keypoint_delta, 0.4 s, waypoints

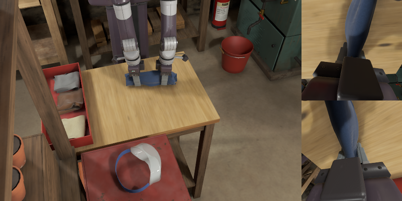R -92 1053 1099, 10 99 0, -1 0 -100, 33. L 35 1052 1098, -9 100 1, 0 -1 100, 28. Base. Camera 1874, -2 74 68, 100 3 0

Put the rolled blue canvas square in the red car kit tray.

R500494499499501494500501510 L500493501500501490499500507 B500500500
